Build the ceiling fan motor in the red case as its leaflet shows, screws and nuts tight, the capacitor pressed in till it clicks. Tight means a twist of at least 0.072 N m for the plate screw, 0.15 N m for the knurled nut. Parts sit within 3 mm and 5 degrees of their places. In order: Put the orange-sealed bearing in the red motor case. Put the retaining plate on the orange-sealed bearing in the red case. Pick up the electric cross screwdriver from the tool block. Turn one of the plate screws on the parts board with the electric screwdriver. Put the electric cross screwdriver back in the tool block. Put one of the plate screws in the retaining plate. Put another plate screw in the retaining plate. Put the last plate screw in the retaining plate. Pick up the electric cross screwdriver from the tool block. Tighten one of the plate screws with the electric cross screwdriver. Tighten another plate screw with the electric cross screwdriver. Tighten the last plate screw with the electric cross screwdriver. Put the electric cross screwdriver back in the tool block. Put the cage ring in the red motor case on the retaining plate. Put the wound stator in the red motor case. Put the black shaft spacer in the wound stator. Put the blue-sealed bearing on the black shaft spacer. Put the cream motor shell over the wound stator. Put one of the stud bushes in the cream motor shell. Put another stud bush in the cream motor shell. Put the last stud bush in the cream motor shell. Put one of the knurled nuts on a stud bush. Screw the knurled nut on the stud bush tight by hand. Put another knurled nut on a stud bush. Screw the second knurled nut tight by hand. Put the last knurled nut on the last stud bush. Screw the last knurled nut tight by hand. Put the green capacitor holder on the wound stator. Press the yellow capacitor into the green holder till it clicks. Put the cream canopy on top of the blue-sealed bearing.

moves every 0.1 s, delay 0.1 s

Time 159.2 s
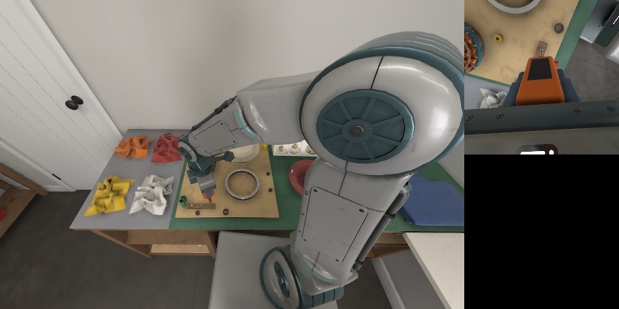C550 R475635326502600501537500407042e527520282

hold
hold
R500499499
hold
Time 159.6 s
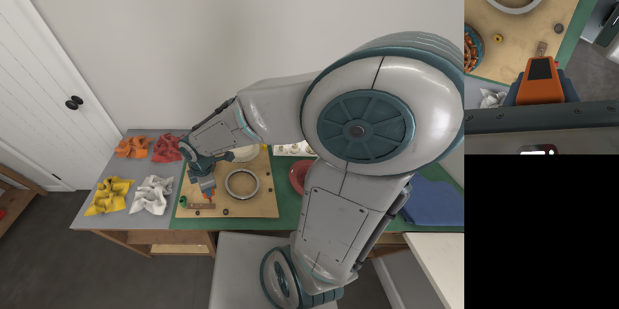C550 R476635326501600501537500407042e528520282

hold
R501499500
R501498500
R501497500
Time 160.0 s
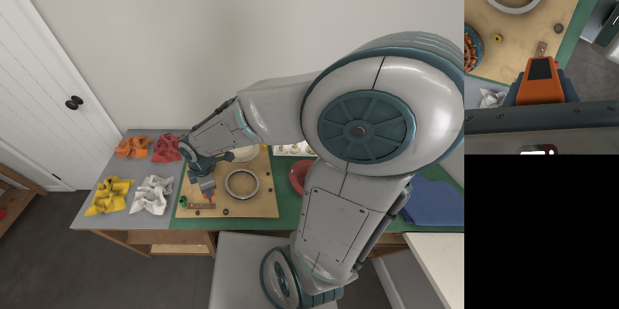C550 R476635325501600501537500407042e528520282

hold
R500497500
R499497500500500499500
R499497499
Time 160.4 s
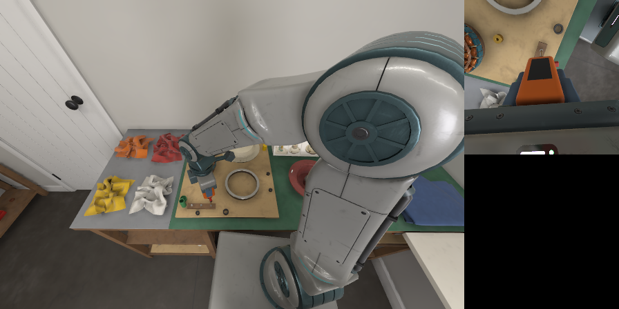C550 R476635325502600501537500407042e528520282

R500497499
hold
R501497500
R501497500
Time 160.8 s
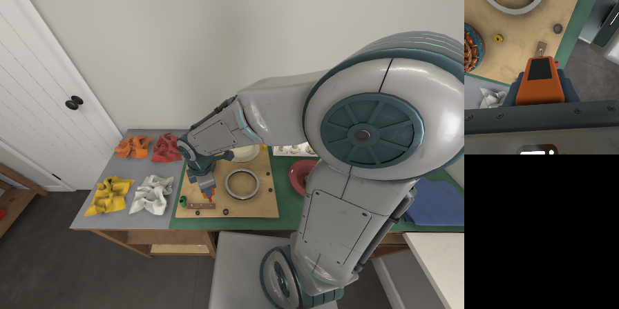C550 R476634325502600501537500407042e528520281

R500497500
R500497499
R500497500
R501497500
